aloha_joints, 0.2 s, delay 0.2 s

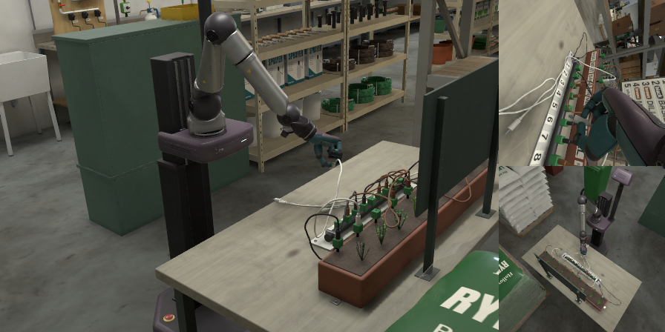R joints 24 35 38 122 -26 -13 -54, 523 131 167, 49 -16 -86, 31 95 1, 0, tips 18 36 106, 18 57 108, 6 45 62, -10 43 56, -22 42 51. Torso joints 737. Base. Camera 1399 -1239 845, -63 68 -38, 75 66 -6
[0.415, 0.615, 0.658, 2.128, -0.453, -0.220, -0.944, 0.00, 0.018, 0.036, 0.106, 0.018, 0.057, 0.108, 0.006, 0.045, 0.062, -0.010, 0.043, 0.056, -0.022, 0.042, 0.051, 0.737, 0.000, 0.000, 0.000]

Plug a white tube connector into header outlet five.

[0.059, 0.679, 0.399, 2.054, -0.341, -0.550, -1.192, 0.00, 0.020, 0.053, 0.096, 0.022, 0.041, 0.097, 0.006, 0.045, 0.062, -0.010, 0.043, 0.056, -0.022, 0.042, 0.051, 0.737, 0.000, 0.000, 0.000]
